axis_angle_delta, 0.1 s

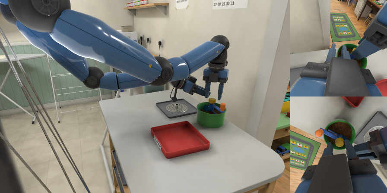R 705 -228 137, 2 0 -100, -40 92 -1, 43. L 735 -167 124, 74 -53 -42, -58 -81 0, 22. Base. Camera -9 -698 476, 54 75 -39, 81 -59 -2

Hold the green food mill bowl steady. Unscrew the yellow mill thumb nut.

right position: 0.0 0.3 -1.9; rotation: 0.21 0.87 0.44 1.1
left position: 0.6 -0.8 -2.5; rotation: 0.23 -0.01 0.97 0.2
base: 0.0 0.0 0.0
